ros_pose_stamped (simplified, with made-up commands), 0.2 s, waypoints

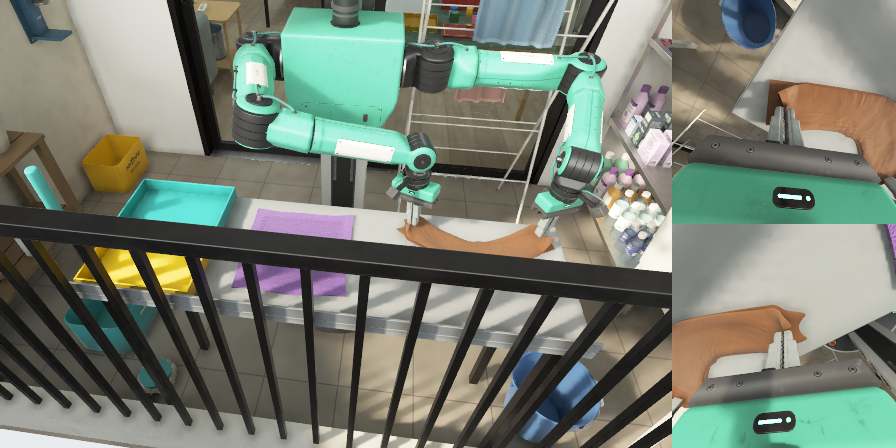R 429 222 40, 3 8 -100, -47 -88 -8, 2. L 437 551 40, 3 -6 -100, 44 -90 7, 4. Base. Camera 1257 91 829, -71 -6 -71, -10 100 1
right_pose: {position: {x: 0.4286, y: 0.2222, z: 0.0404}, orientation: {x: -0.970, y: 0.240, z: -0.006, w: 0.040}}
right_gripper: {position: 0.0025}
left_pose: {position: {x: 0.4371, y: 0.5507, z: 0.0404}, orientation: {x: 0.974, y: 0.225, z: 0.007, w: 0.034}}
left_gripper: {position: 0.0038}
base: {forward: 0.0000, left: 0.0000, turn_left: 0.000}

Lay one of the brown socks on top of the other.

right_pose: {position: {x: 0.4194, y: 0.2219, z: 0.0228}, orientation: {x: -0.970, y: 0.240, z: -0.005, w: 0.040}}
right_gripper: {position: 0.0032}
left_pose: {position: {x: 0.4284, y: 0.5505, z: 0.0231}, orientation: {x: 0.972, y: 0.230, z: 0.007, w: 0.037}}
left_gripper: {position: 0.0034}
base: {forward: -0.0002, left: 0.0004, turn_left: 0.000}
